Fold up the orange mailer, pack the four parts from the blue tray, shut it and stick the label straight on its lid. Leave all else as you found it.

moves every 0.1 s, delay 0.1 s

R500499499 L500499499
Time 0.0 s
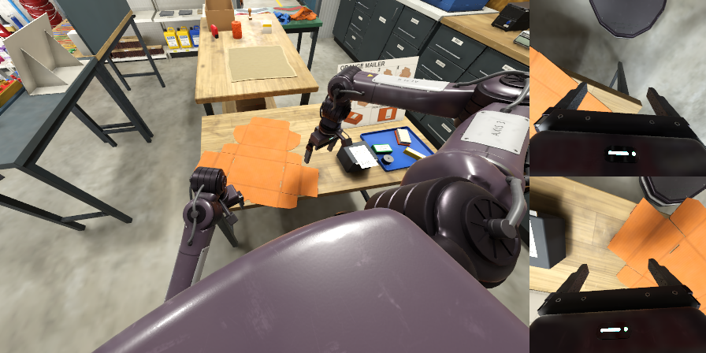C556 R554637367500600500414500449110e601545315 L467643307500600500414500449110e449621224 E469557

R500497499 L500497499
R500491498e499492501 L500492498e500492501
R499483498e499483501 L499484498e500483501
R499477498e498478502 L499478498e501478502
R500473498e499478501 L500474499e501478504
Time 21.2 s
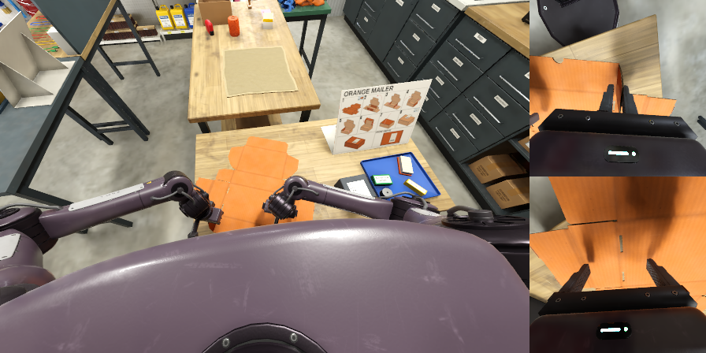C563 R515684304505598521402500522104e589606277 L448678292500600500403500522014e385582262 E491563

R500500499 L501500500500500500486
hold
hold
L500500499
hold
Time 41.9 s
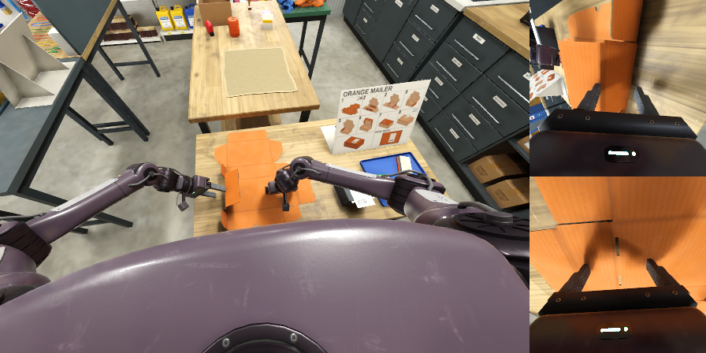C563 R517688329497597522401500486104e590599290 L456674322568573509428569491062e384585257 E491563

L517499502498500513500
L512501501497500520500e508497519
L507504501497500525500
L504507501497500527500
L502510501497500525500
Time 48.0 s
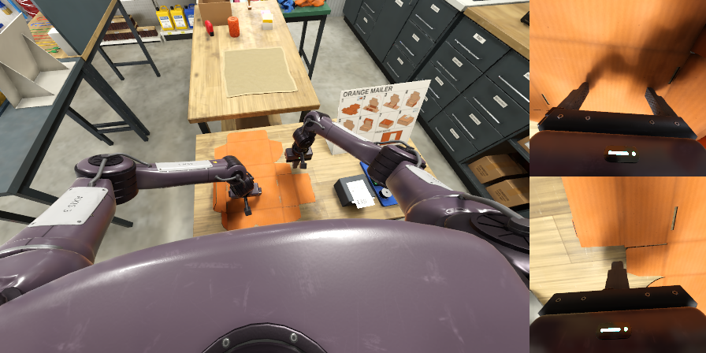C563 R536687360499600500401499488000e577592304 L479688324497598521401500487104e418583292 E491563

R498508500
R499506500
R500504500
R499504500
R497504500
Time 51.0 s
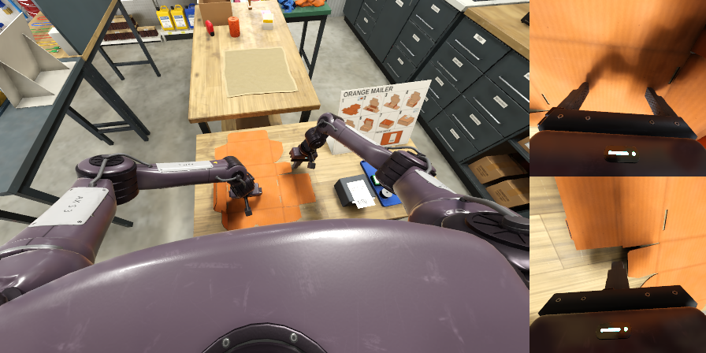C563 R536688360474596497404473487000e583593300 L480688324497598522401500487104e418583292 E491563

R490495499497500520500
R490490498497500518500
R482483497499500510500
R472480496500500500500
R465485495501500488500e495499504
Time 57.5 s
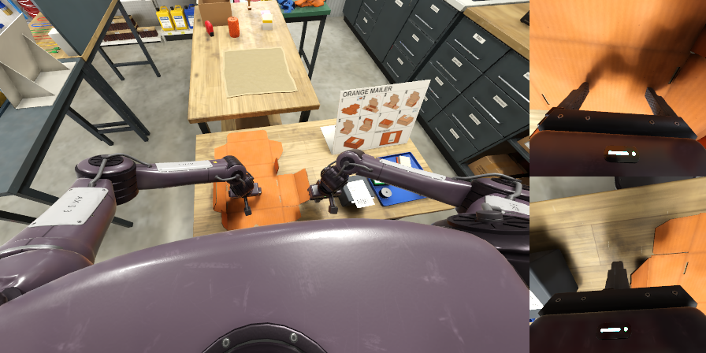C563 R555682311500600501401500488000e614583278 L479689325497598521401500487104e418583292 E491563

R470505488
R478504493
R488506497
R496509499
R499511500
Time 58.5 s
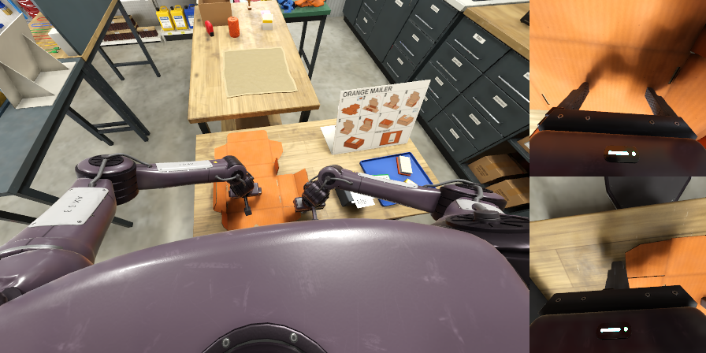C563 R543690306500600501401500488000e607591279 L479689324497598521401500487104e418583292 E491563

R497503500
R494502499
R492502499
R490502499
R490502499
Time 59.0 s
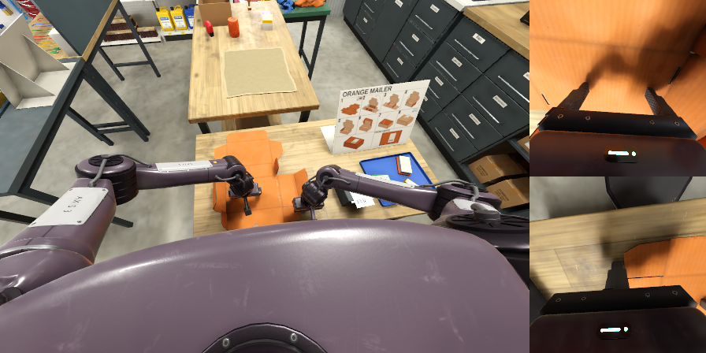C563 R541690306501600500401501488000e605592280 L479689325497598521401500487104e417583292 E491563

hold
R493498499
R493494499
R492488499
R490485499
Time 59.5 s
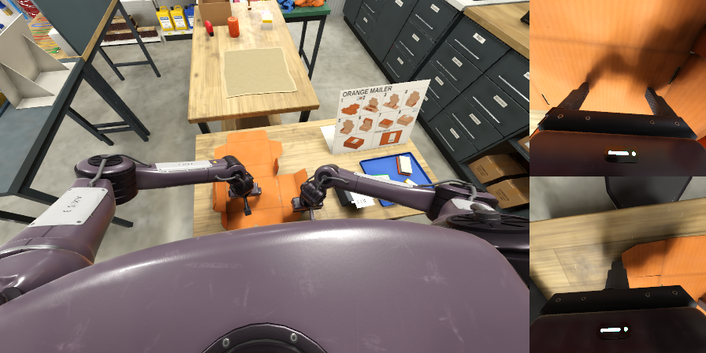C563 R540687305501600501401501488000e605592280 L479689324497598521401500487104e417583292 E491563

R489484499500500504500
R488485498499500506500
R486485498499500507500
R484487498499500508500
R487493498
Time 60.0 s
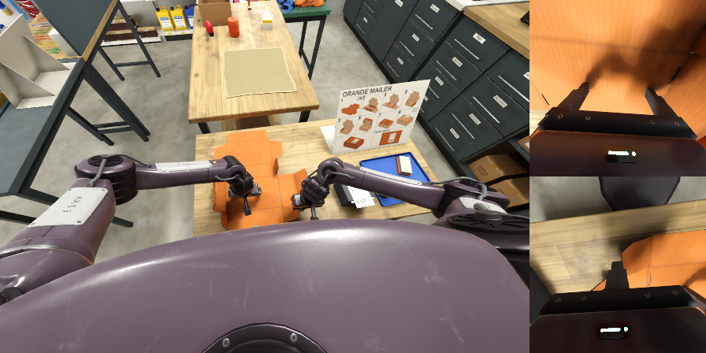C563 R537679305494600500401494488000e608589280 L479689325497598521401500487104e417583292 E491563

hold
hold
hold
R502503500499499505500
R511505501499499508500
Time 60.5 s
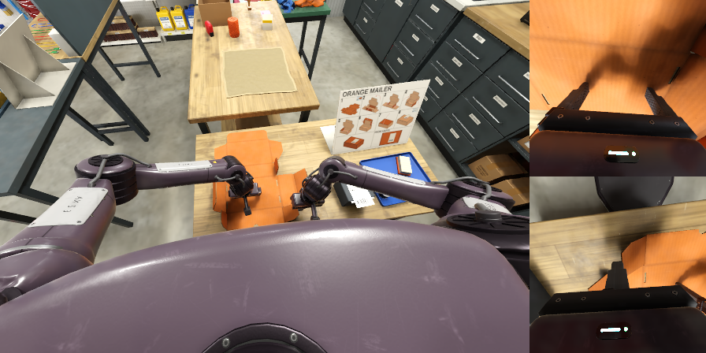C563 R537679305490600499401490487000e610588279 L479689324497598521401500487104e417583292 E491563

R516512502499500508500
R515517502499500507500
R509519502500500507500
R502517501499500508500
R494510499498500513500
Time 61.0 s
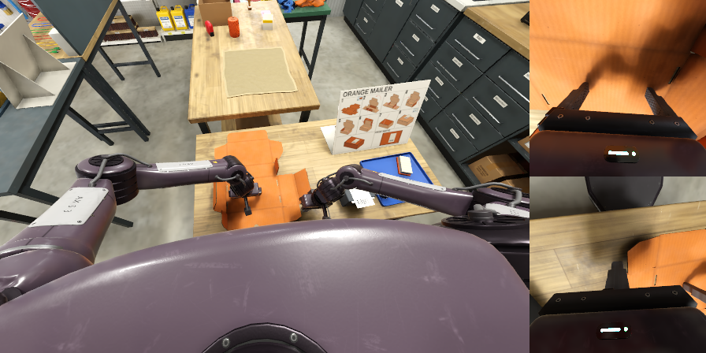C563 R543687306476597497404476487000e615584273 L479689324497598521401500487104e418583292 E491563

R489501499498500518500
R489494498498500520500
R489489499498500518500
R481483497499500510500
R471480496500500500500e498501506
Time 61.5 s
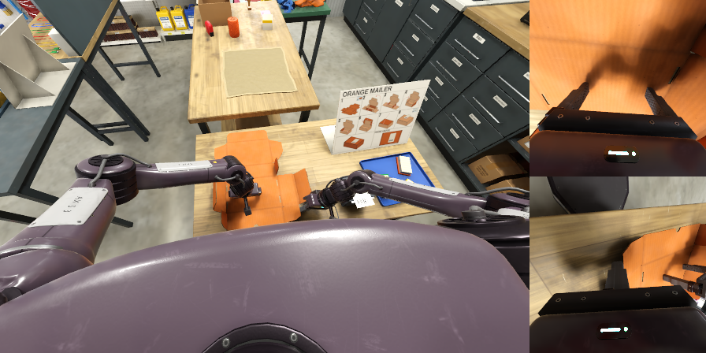C563 R536683305449586494415448489000e618580270 L479689324497598521401500487104e417583292 E491563

R463485494501500488500
R459493494502500479500
R460503496503500481500
R462513497502500487500
R471518497
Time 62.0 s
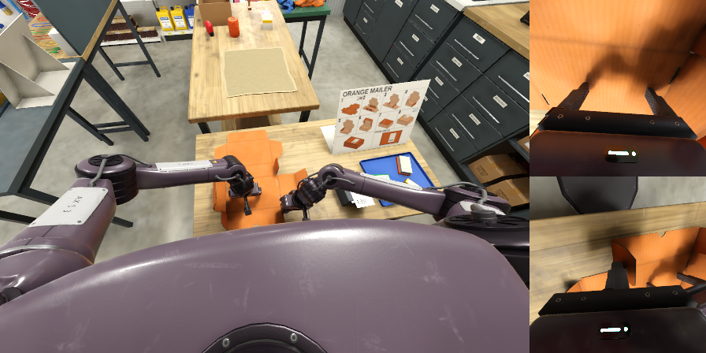C563 R517682302473596497405473488000e604595279 L479688324497598521401500487104e418583292 E491563

R480517498
R489512498
hold
R503497500
R511490502501500498500
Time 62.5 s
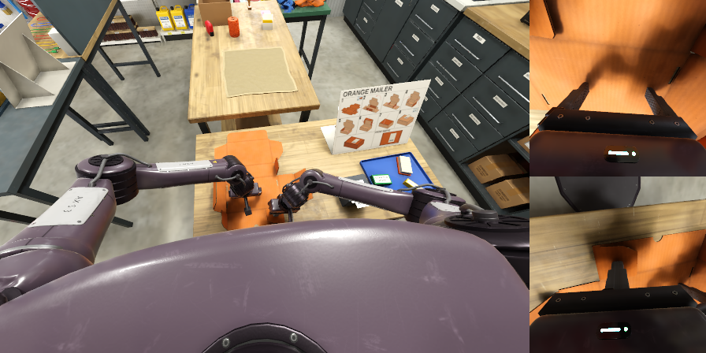C563 R512686302474597497404474488000e599599280 L479688324497598521401500487104e418583292 E491563

R526482504501500492500
R539478505501499488500e512483508
R540483503502493489500
R535490500503486491500
R523495493504477496500
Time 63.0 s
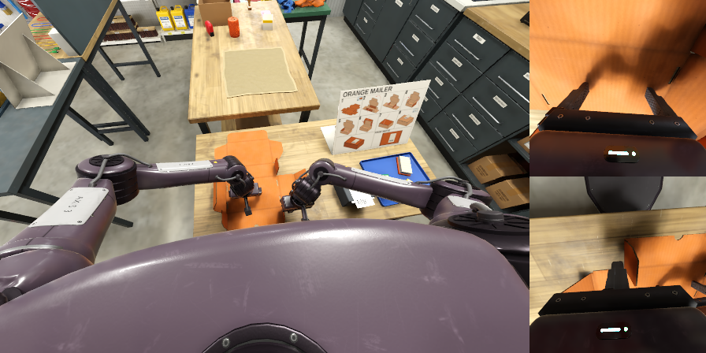C563 R529678303491600500403491476000e605591282 L479689324497598521401500487104e418583292 E491563

R512498488503470501500
R506500486503466503500
R504500486503465503500
R502500486503465503500
R499501487504465503500
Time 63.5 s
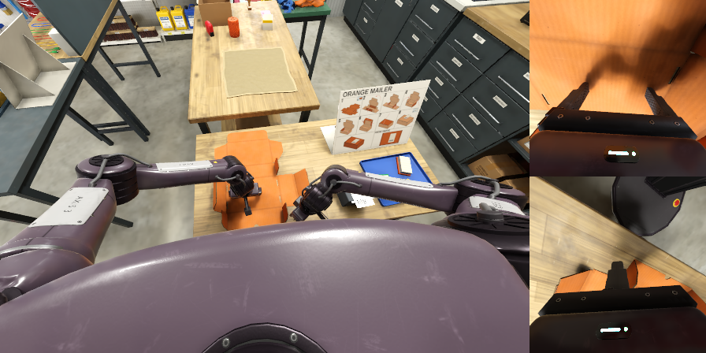C563 R533677295487599499436491423000e612585279 L479689324497598521401500487104e418583292 E491563

R494501487504465502500
R492502488504466500500
R490502489505465500500
R490502488505466501500e496502507
R493502491504474501500
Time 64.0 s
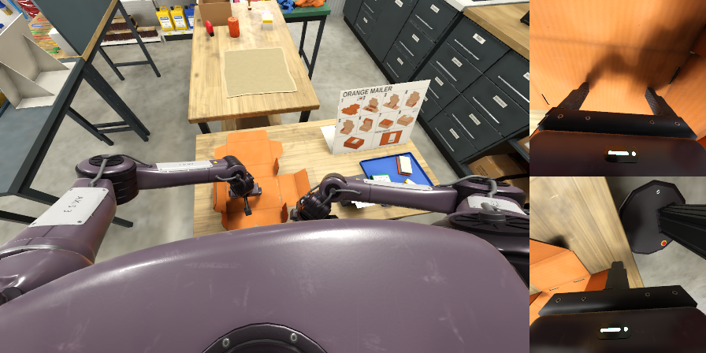C563 R529678288486599499498498400000e611585281 L479688324497598521401500487104e418583292 E491563

R496501495502484500500
R498500497501492500500
hold
hold
hold
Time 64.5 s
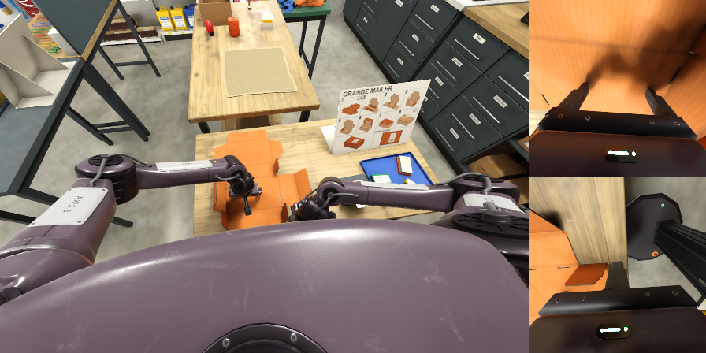C563 R528678287486599499513501401000e610585281 L479688324497598521401500487104e418583292 E491563

hold
R500501501
R499501502
R499501501
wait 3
R495500501 L499513497
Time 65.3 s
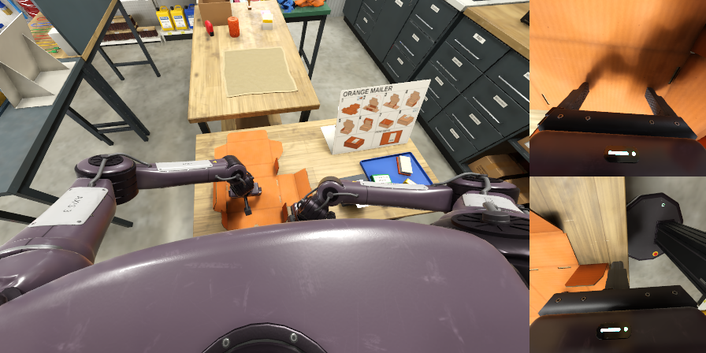C563 R528678287486599499513501401000e610586281 L479688324497598521401500487104e418583292 E491563

R490500502 L500514497
R487500502 L500514496
R487500503
R492499507
R497497512
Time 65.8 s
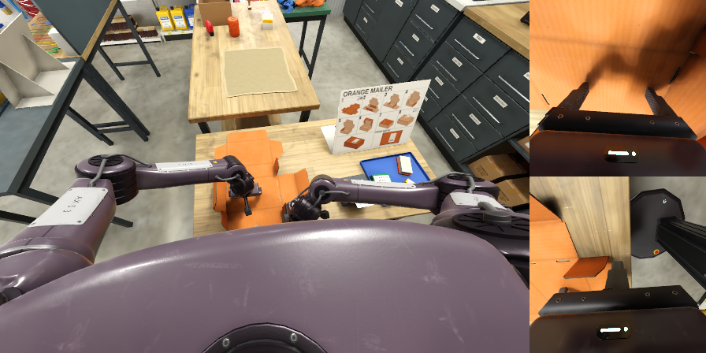C563 R522678289486599499513501401000e605589284 L479688324497598521401500487104e418583292 E491563

R498490518
R497483524
R495482532
R494485540501501500500 L500515496
R494493544
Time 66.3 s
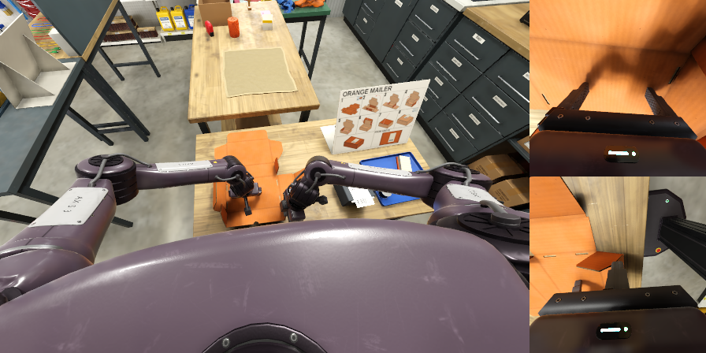C562 R520670302486599498513500401000e602588291 L479688325497598522401500487104e418583293 E491563

R495502543
R497510535
R498514526
R500515514
R501513505
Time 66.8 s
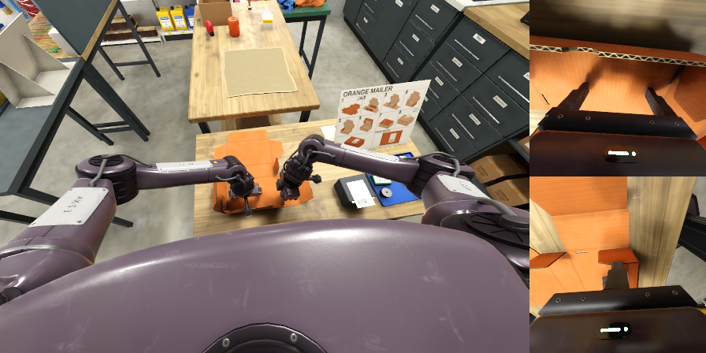C563 R518671319485599499512501401000e597588295 L480688324497598521401500487104e418583292 E491563

R502511499
R502508496499500499540
R503501494499499499540
R502493496499499499540
R500482510500500498540e495489513
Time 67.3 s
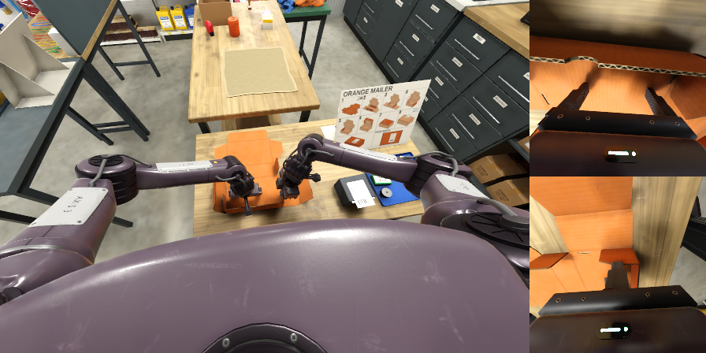C563 R518670319486599499513501401004e596588296 L479688324497598521401500487104e418583292 E491563

R497476527500500497540e487480525
R495486542500500497540e480474532
R494499552500500498540e475476531
R494505556500500499540e471485524
R494506554500500499534
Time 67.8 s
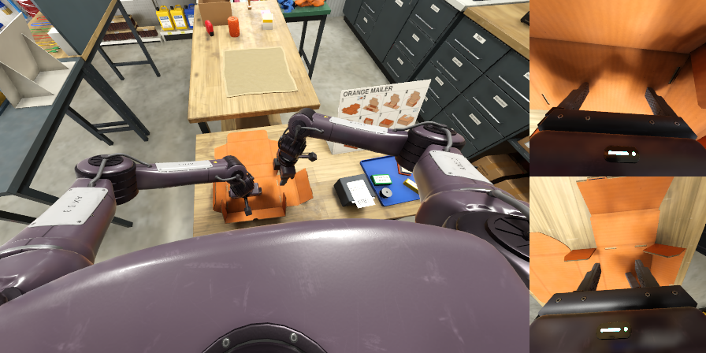C563 R516665342490600499513500401077e585577310 L480688324497598521401500487104e418583292 E491563

R496505543
R497504530501500500519
R499502516
hold
R500500500500500500500
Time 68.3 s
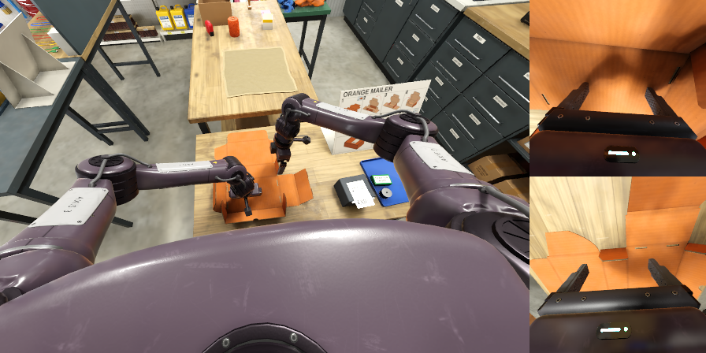C563 R514667356491600500513501401110e577576314 L480689324497598521401500487104e418583292 E491563

hold
hold
hold
R501510500
R501520499
R502526495
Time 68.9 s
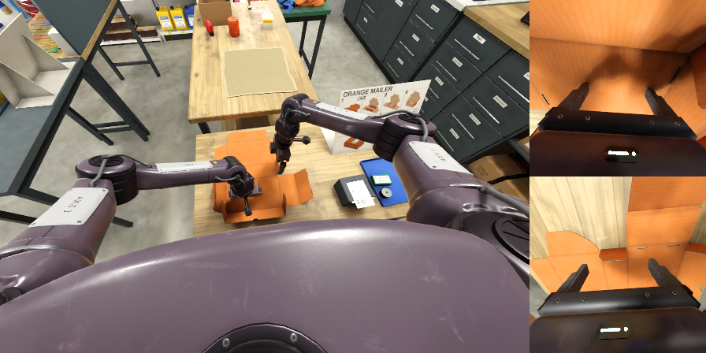C563 R514670356491600499513500401110e575578313 L479689324497598521401500487104e418583292 E491563

R502523492499500500500
R503508485497500499500
R503490479495500499500
R504480471491500499500e508492502
R505479462487500498500e506486505
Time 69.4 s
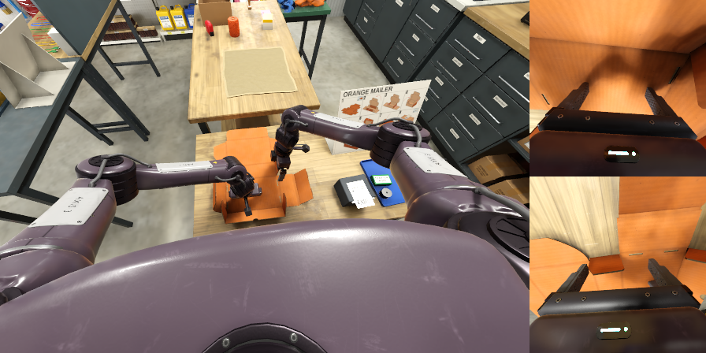C563 R515673349492600495512496401110e578578312 L480689324497598521401500487104e418583292 E491563

R506485456485500498500e503486506
R507494454485500498500e502488505
R507503457487499498500e501490504
R507509463490499498500e500493503
R505509474e502498500
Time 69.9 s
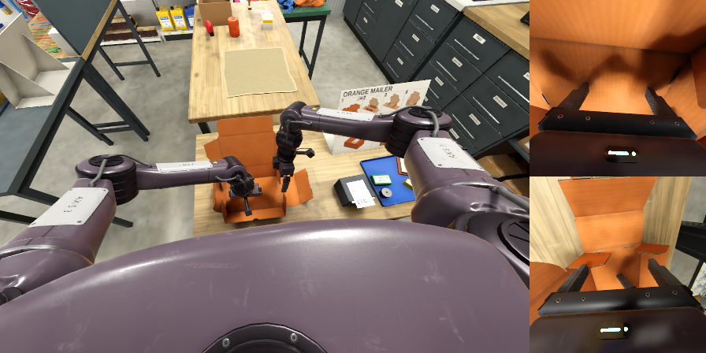C563 R518667329494597476512476404110e581571315 L480688324497598522401500487104e418583292 E491563

R504507483497500500500e503502498
R503507490501500500500
R502508494504500500500
R502509494504500500500
R502509496503500500491
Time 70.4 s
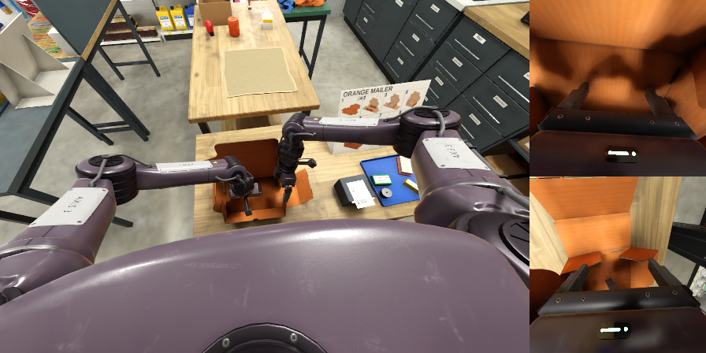C563 R518670323494598480512481403110e585571312 L480688324497598521401500487104e418583292 E491563

R500508501502500500500
R498507508504501500480
R496507511504501501500
R497509508504500501483
R497509508504500500500
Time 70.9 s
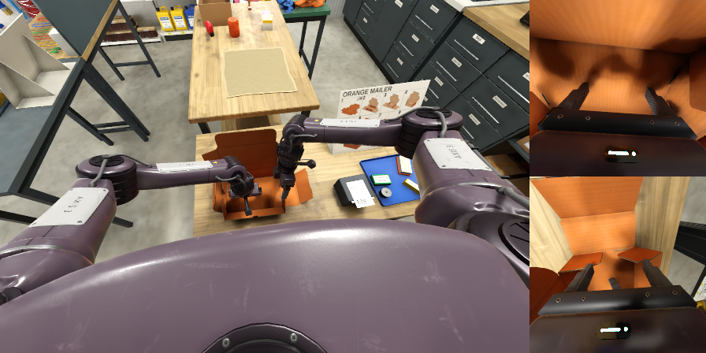C563 R517669326493599485512486402082e584571313 L479689325497598522401500487104e418583293 E491563

R497509505504500500489
R497509506504500501500
R497508505504500501488
R498509505504500501500
R497508505505500501487
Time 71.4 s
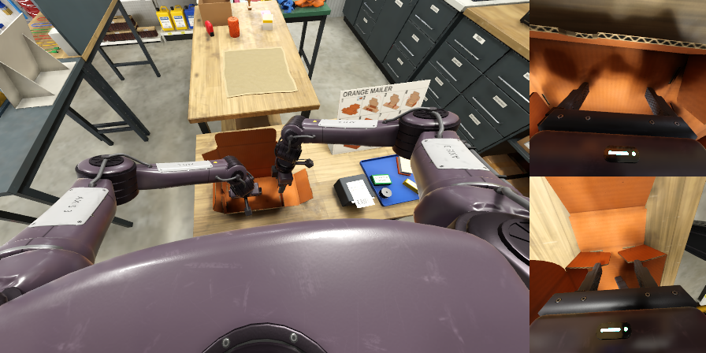C563 R515671329492599491512492401053e584572313 L479688325497598522401500487104e418583292 E491563

R498510505506500500500
R497509503507500501500
R499509503
R501510502
R502512501
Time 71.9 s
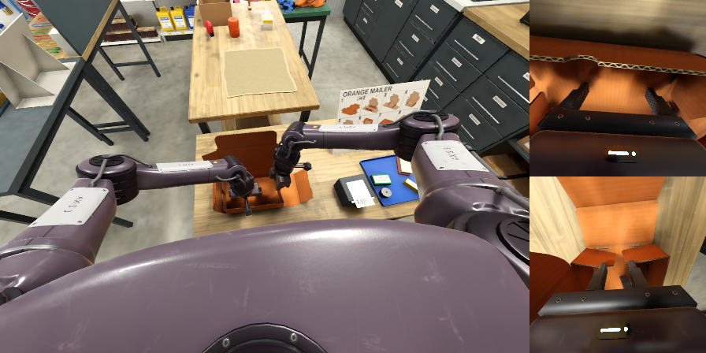C562 R513673331490600500513502401039e585573313 L479689325497598522401500487104e418583293 E491563

R503513501
hold
R504512502500501499500
hold
hold
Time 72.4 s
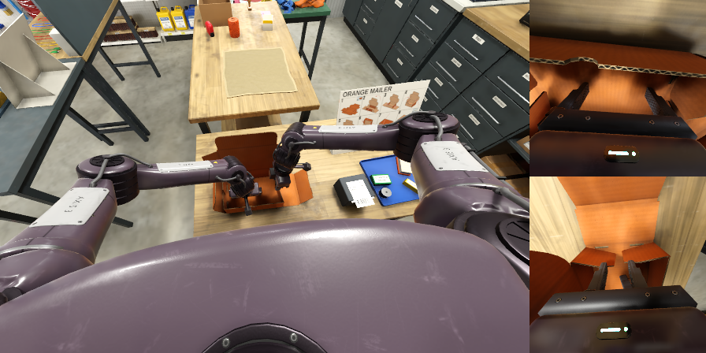C562 R513673331490599501513502401037e585573313 L480689325497598522401500487104e418583293 E491563

L498505496498500500460
R505513501 L496493495496500499460e494494501
R505514500 L492473495495500499460e486484503
R505515499 L490453499495500499500e481476504
L485448499495500500460e479474502
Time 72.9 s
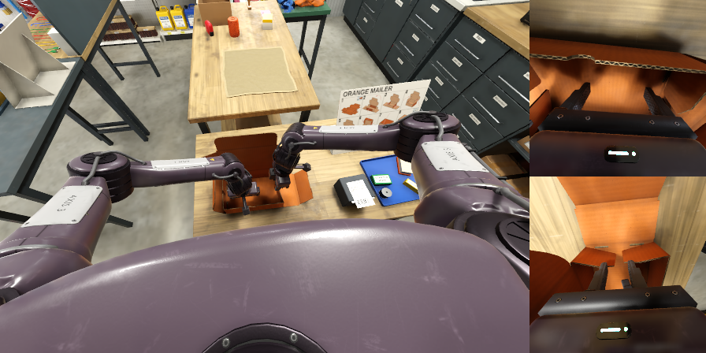C563 R513673330490599501513502401037e585573312 L477680323498599517401501487084e413577293 E491563

R506515499 L481448499495500500460e477473499
L477451498495500499460e475474495
R506515499 L473455498495500499460
L465467496495500496460
L458479495496500492464
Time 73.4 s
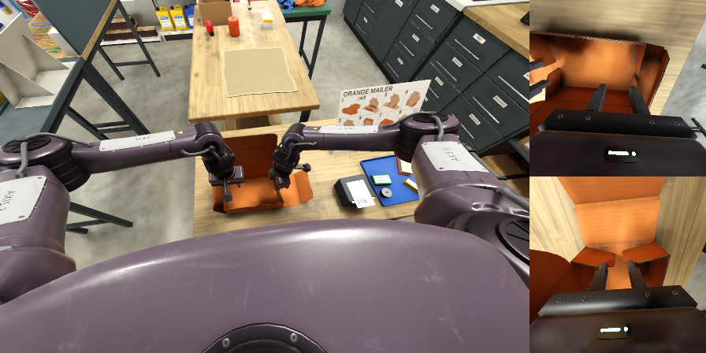C563 R512673330489599501513503401036e585573312 L465654322501600509401502487028e397564288 E491563

L452490494497500489500
L450497494498501487540
L452505494498501486540e466491449
L455511495499500485540e475492454
L459520496501500484540
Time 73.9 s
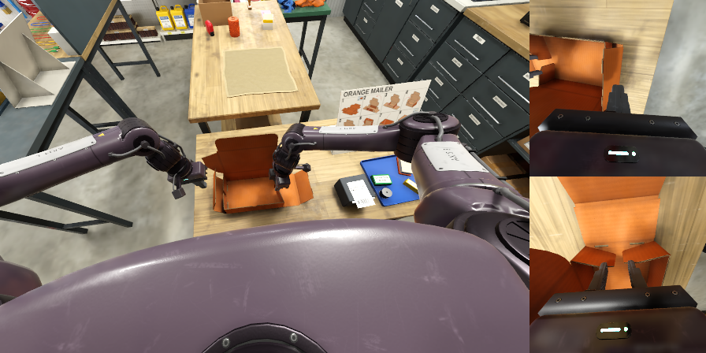C563 R513673330490599502513503401037e586573312 L439652318525597504404525488000e376559261 E491563

L464527495502500484540
L472523496502500487540
L483517498501500491540
L497518501501500490500
L509523502502500488500
